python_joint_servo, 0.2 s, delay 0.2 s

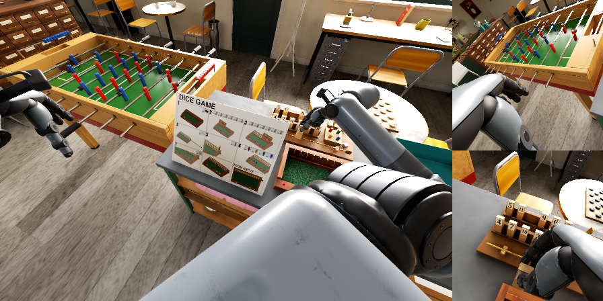R joints -44 45 41 125 57 -73 60, 321 -565 143, 17 41 -89, 50 -82 -28, 9, tips 17 34 123, 25 60 124, 6 60 124, -14 42 56. L joints 60 65 -39 134 61 -97 72, 516 123 354, 0 0 -100, -100 0 0, 96, tips 17 13 122, 29 -106 123, 6 -107 125, -18 -107 121. Torso joints 720. Base. Head -34 54. Camera 110 -41 625, 49 -33 -81, -56 -83 0
right.servo_j([-0.760, 0.792, 0.710, 2.179, 0.999, -1.269, 1.039])
right.gripper.move(0.009)
right.move_thumb(0.017, 0.034, 0.123)
right.move_index(0.025, 0.060, 0.124)
right.move_middle(0.006, 0.060, 0.124)
right.move_ring(-0.014, 0.042, 0.056)
left.servo_j([1.050, 1.132, -0.683, 2.337, 1.069, -1.700, 1.262])
left.gripper.move(0.096)
left.move_thumb(0.017, 0.013, 0.122)
left.move_index(0.029, -0.106, 0.123)
left.move_middle(0.006, -0.107, 0.125)
left.move_ring(-0.018, -0.107, 0.121)
torso.move(0.720)
base.move(0.000, 0.000, 0.000)
head.move(-0.594, 0.943)

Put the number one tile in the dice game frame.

right.servo_j([-0.811, 0.736, 0.664, 2.242, 0.949, -1.230, 1.057])
right.gripper.move(0.000)
right.move_thumb(0.019, 0.050, 0.117)
right.move_index(0.024, 0.052, 0.121)
right.move_middle(0.006, 0.052, 0.121)
right.move_ring(-0.013, 0.043, 0.056)
left.servo_j([1.054, 1.132, -0.680, 2.337, 1.073, -1.702, 1.261])
torso.move(0.718)
